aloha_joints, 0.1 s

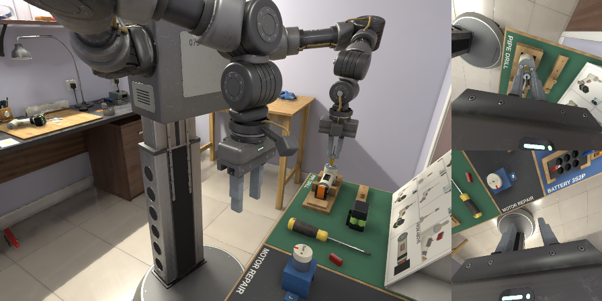R joints 112 31 -113 119 -71 11 -9, 461 -214 1009, 0 0 -100, 9 -100 0, 46. L joints 102 46 -118 130 -70 -6 99, 398 299 922, 0 0 -100, 95 30 0, 15. Torso joints 762. Base. Camera 744 -547 1291, -65 65 -39, 70 71 1
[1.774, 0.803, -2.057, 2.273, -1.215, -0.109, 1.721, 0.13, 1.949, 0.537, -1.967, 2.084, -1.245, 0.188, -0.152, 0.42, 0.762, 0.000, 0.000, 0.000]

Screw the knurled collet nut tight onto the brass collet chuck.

[1.771, 0.799, -2.055, 2.276, -1.221, -0.115, 1.178, 0.00, 1.948, 0.536, -1.967, 2.083, -1.245, 0.188, -0.152, 0.42, 0.762, 0.000, 0.000, 0.000]
